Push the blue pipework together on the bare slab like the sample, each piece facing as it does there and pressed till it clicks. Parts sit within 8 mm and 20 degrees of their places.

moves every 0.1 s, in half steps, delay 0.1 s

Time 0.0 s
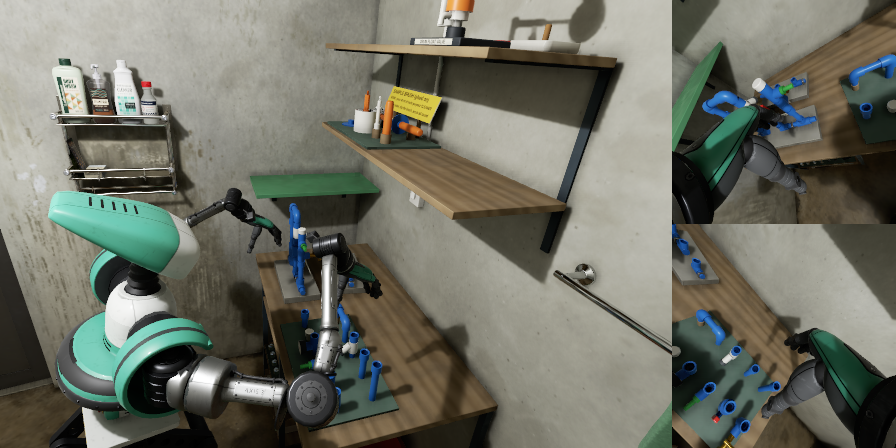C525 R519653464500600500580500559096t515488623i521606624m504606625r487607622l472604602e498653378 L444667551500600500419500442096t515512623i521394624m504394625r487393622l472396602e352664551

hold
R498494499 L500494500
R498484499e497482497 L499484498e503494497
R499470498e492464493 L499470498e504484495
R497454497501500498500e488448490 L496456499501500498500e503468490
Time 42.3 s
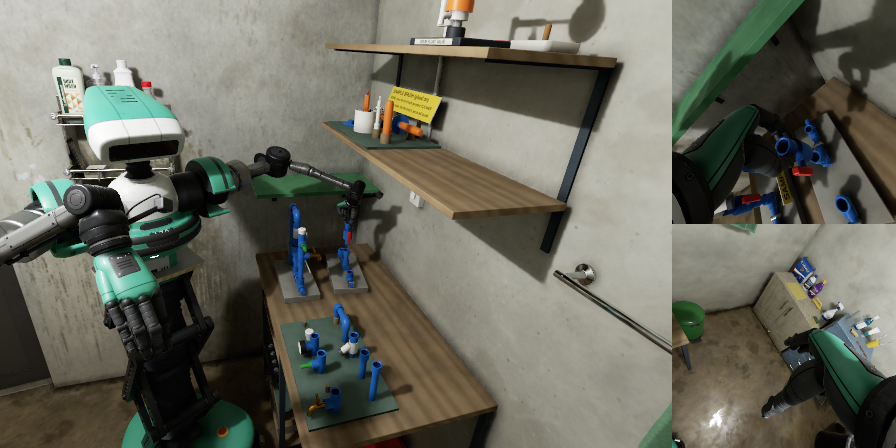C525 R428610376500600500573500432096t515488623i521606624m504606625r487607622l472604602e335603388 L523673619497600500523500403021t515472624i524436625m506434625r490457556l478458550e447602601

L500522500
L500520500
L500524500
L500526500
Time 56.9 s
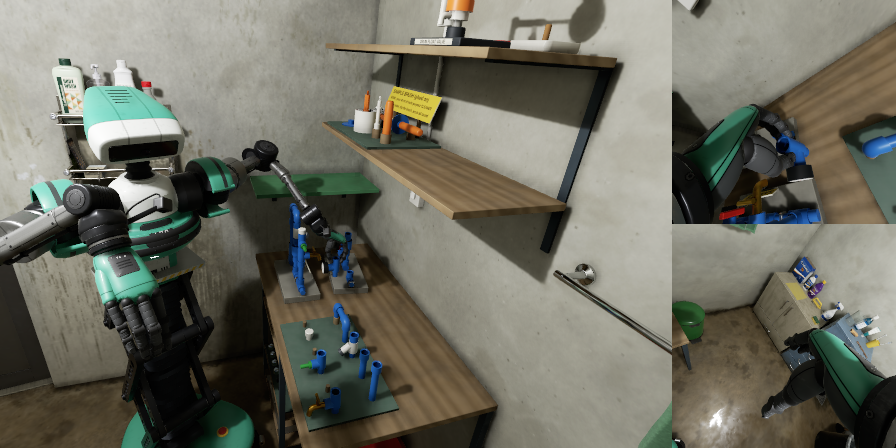C525 R428610376500600500573500432096t515488623i521606624m504606625r487607622l472604602e335603388 L510681563500600500410500457021t515471624i524435625m506434625r490458556l478459551e433598609

L553486599e479494507
L555488597501502498500e491498504
L555494591501502498500e504502499
L553496584e511504497
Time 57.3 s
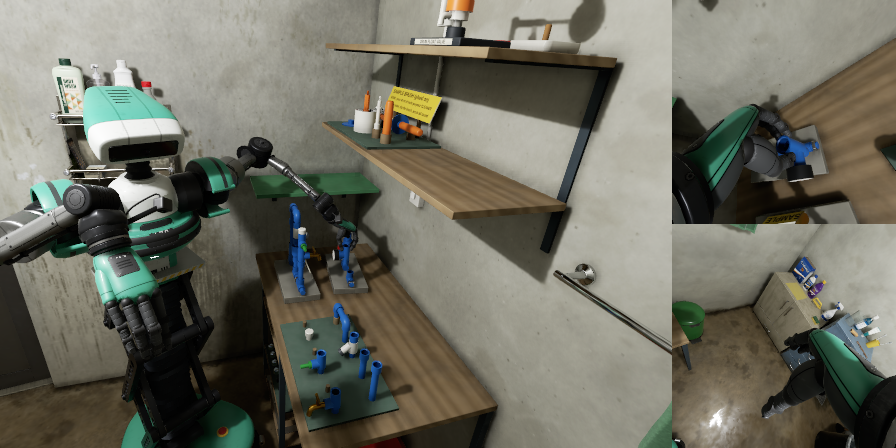C525 R428610376500600500573500432096t515488623i521606624m504606625r487607622l472604602e335603388 L521679583500600500409499459021t515471624i524435625m506434625r490458556l478459551e428596610

L546502570502502501500e518508495
L536504556502502499500
L524504534501502498500
L511500518
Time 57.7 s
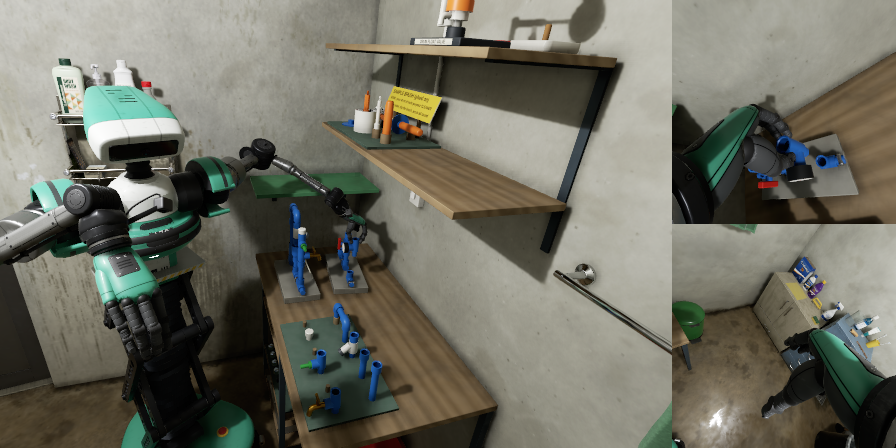C525 R428610376500600500573500432096t515488623i521606624m504606625r487607622l472604602e335603388 L530679598500600500408500460021t515471624i524435625m506434625r490458556l478459551e431597609

hold
hold
hold
L491510489
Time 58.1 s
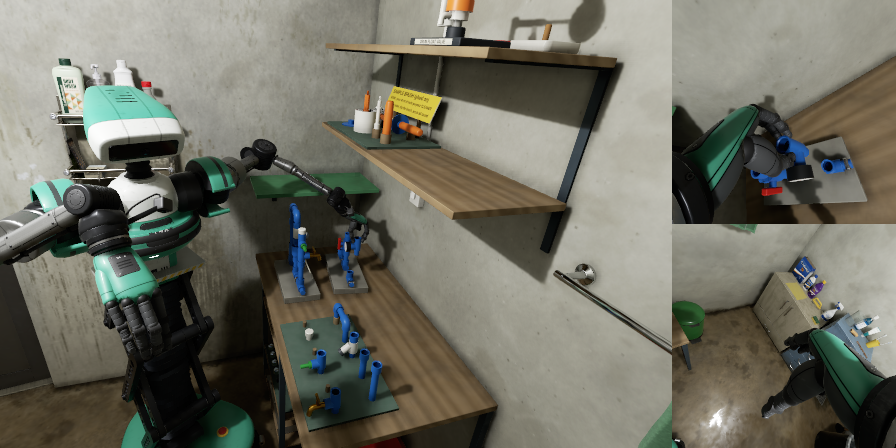C525 R428610376500600500573500432096t515488623i521606624m504606625r487607622l472604602e335603388 L532679600500600500408500460021t515471624i524435625m506434625r490458556l478459551e432598609

L483524480
L475540472499502502500
L475548470
L482550476t501482494i498510497r500499500
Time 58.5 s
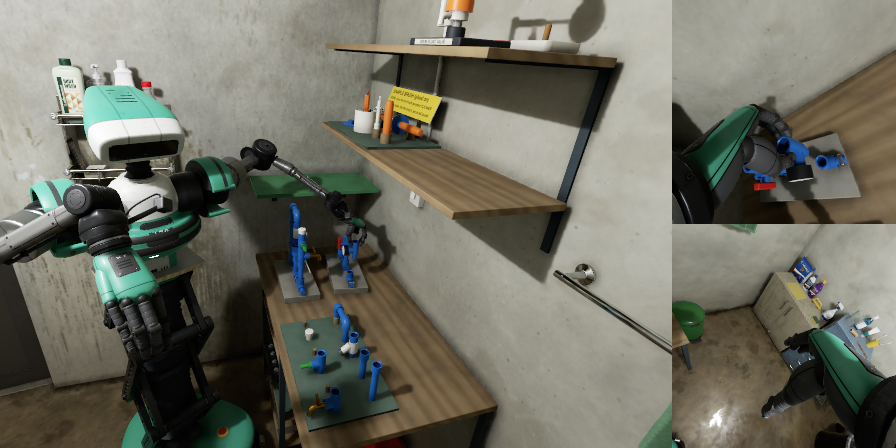C525 R428610376500600500573500432096t515488623i521606624m504606625r487607622l472604602e335603388 L529684597500600500408500461021t515471624i524435625m506434625r490458556l478459551e432598609

L489546488
L495536496
L498526499
L500522500
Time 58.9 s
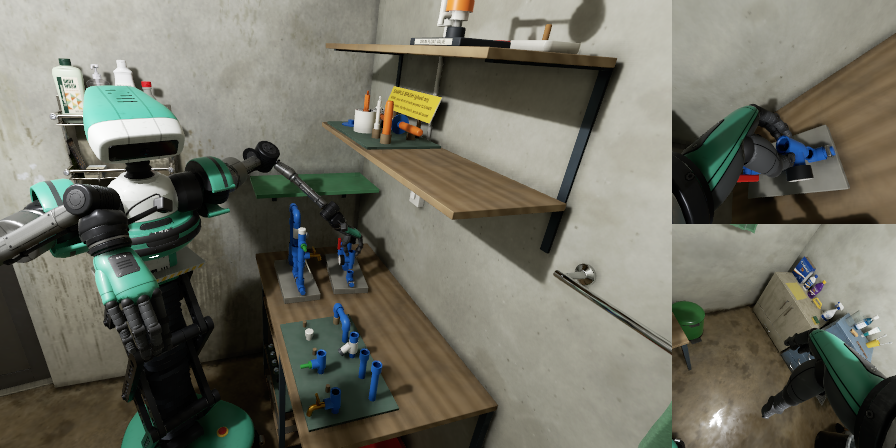C525 R428610376500600500573500432096t515488623i521606624m504606625r487607622l472604602e335603388 L526693594500600500408500461021t514471624i524435625m506434625r490457556l478459551e435600608

L500522500
L500524500
L500524500
L500516500
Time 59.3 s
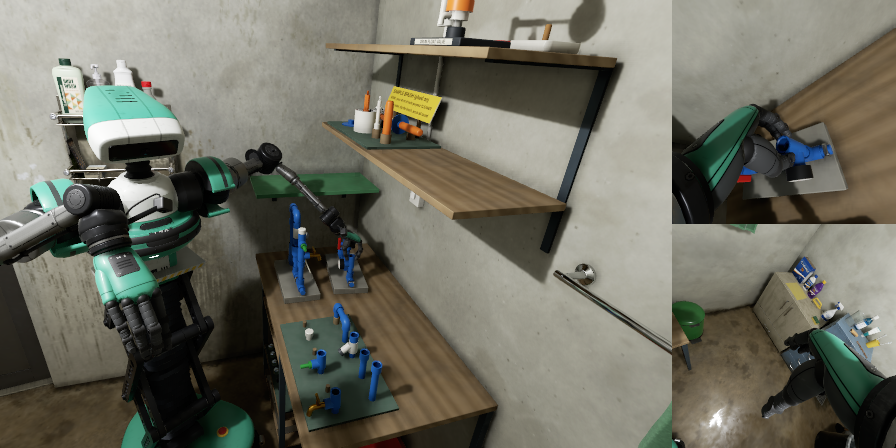C525 R428610376500600500573500432096t515488623i521606624m504606625r487607622l472604602e335603388 L526698594500600500408500461021t514471624i524435625m506434625r490457556l478459551e437601607

hold
hold
L498498499
hold
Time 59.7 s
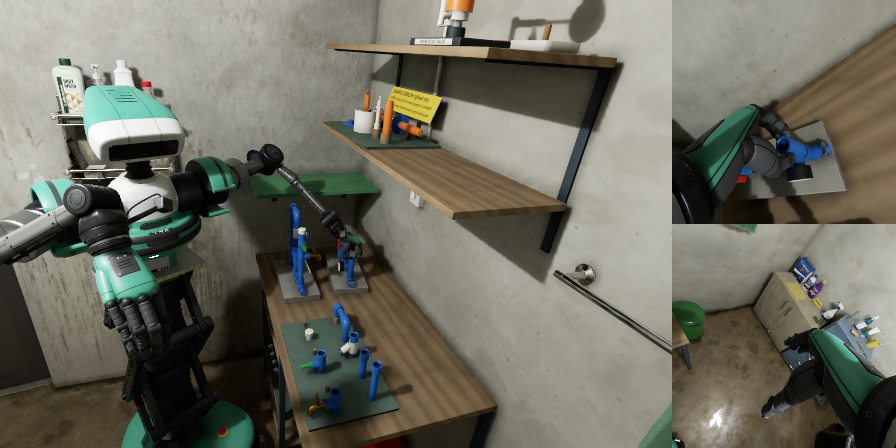C525 R428610376500600500573500432096t515488623i521606624m504606625r487607622l472604602e335603388 L526700594500600500408500461021t514471624i524435625m506434625r490457556l478459551e438602607

L498504499t503472489i497516495m500514494
L498512499501500502500t505463483i497520493m500519492
L498520499t505462482i497521492
L496524501
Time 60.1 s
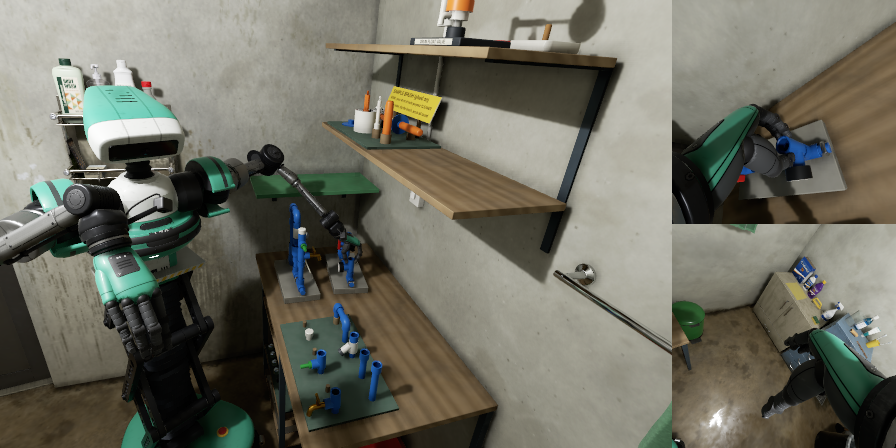C525 R428610376500600500573500432096t515488623i521606624m504606625r487607622l472604602e335603388 L526702594499600500408499461020t514470624i524436625m507434625r490457556l478459551e439602607

L494528500t506462482
L493532502499502504500t506462481i496519493
L495534503
hold
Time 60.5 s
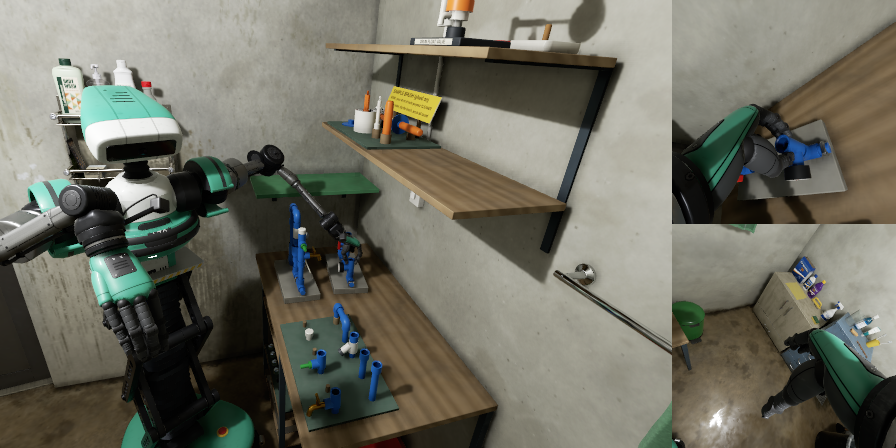C525 R427610375500600500573500432096t515488623i521606624m504606625r487607622l472604602e335603388 L526703594500600500408500461020t514469623i525435625m507433625r490457556l478459551e440603606

L496532501500500506500
hold
hold
L496512501499500502500
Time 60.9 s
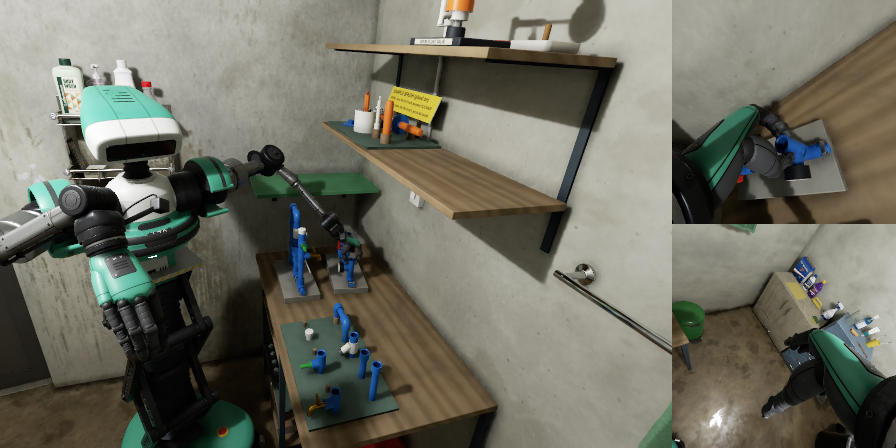C525 R427610375500600500573500432096t515488623i521606624m504606625r487607622l472604602e335603388 L526703594500600501408500461020t514469623i524435625m507433625r490457556l478459551e440603606

L498494499500500500500
L500492500
hold
hold
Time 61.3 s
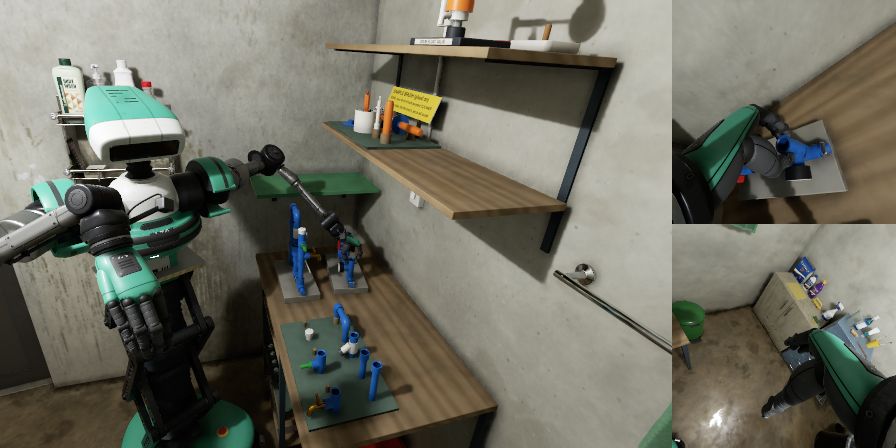C525 R428610376500600500573500432096t515488623i521606624m504606625r487607622l472604602e335603388 L526702594500600501408500461020t514469623i524435625m507434625r490457556l478459551e439602607

hold
hold
L498498499t503480493i498510497m499511496
L498500499t500499500i500500501m500501500
Lt500501500i500499500m500499500
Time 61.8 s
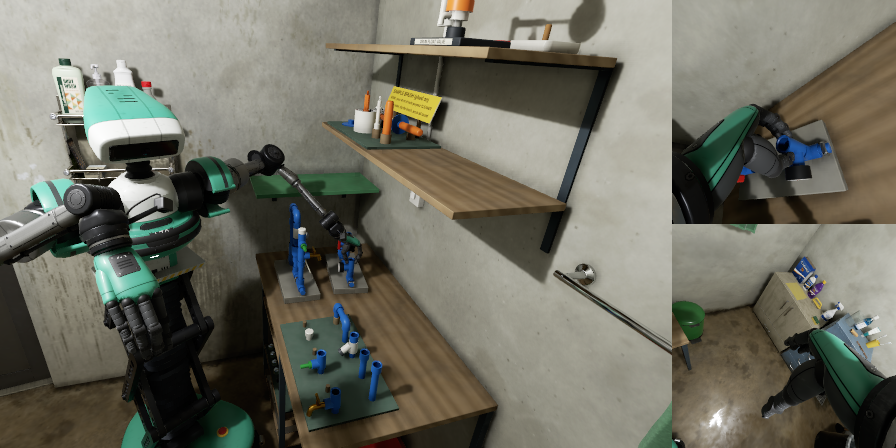C525 R428610376500600500573500432096t515488623i521606624m504606625r487607622l472604602e335603388 L526702594500600501408500461020t514470623i524435625m507433625r490457556l478459551e439602606

Lt500501500i500499500m500498500
Lt500501499i500498499
Lt500502500i500498500m500498500
Lt501509500i499492499m500492499r500501502l500501502
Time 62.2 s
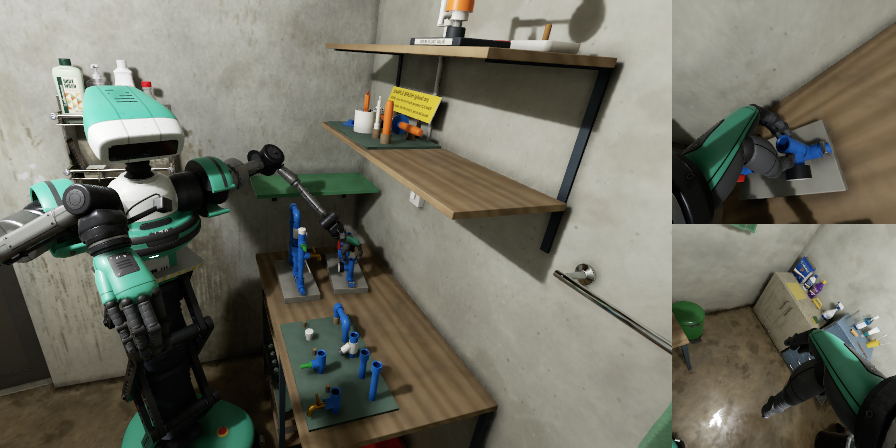C525 R428610376500600500573500432096t515488623i521606624m504606625r487607622l472604602e335603388 L526702594500600501408500461025t514472624i525432626m507431626r490457556l478459551e439602606

Lt501513501i499487500m499486499r500502506l501503503
Li499491500m499491500r500500505l501502505
Lt500508500m499498500r500501503
Lt500508500r500500502l501500503
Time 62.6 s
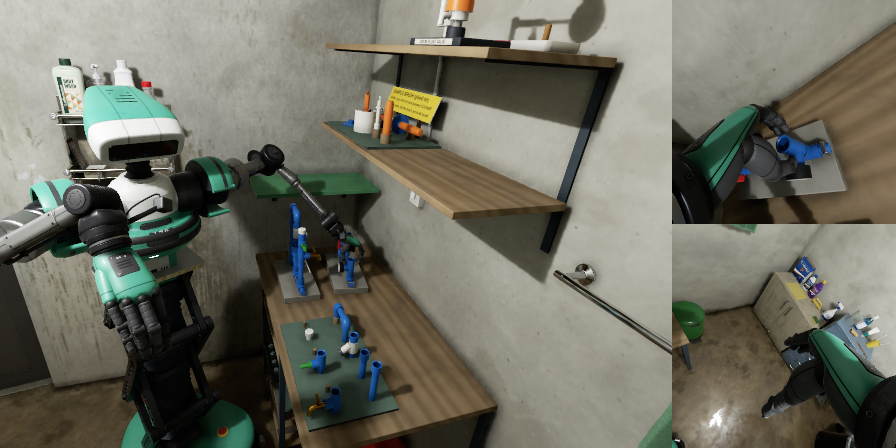C525 R428610376500600500573500432096t515488623i521606624m504606625r487607622l472604602e335603388 L526702594500600501408500461045t515479624i524421625m507419625r490459561l479461555e439602606

L498494499t500511501i500499500m500500501r500500502l500500502
L498478499t500511501m500499500r500500502l500500502e488502507
L499464489r500500502
L501454469498496499500t501500500l500500501
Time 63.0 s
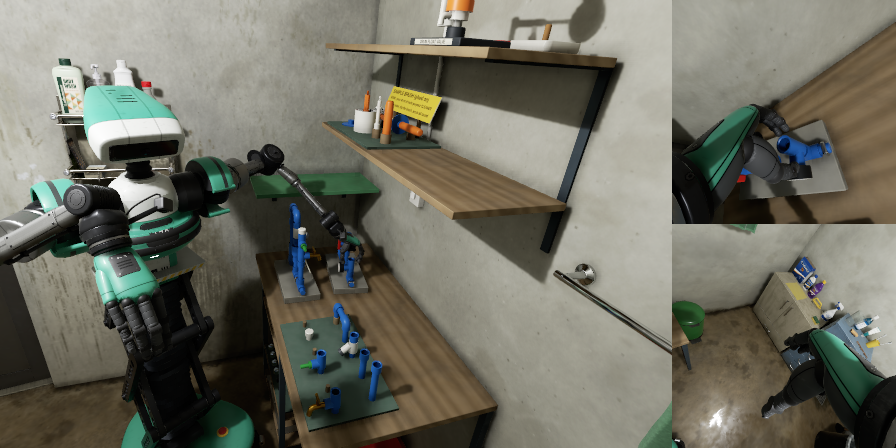C525 R428610376500600500573500432096t515488623i521606624m504606625r487607622l472604602e335603388 L526700594500600501408500461054t515489624i524420625m506419626r490459564l478461558e438602607

L503460440500494500500t500497500r500501501
L507472410500492500500r500501501
L509486390500492500500
L509494384500492500500
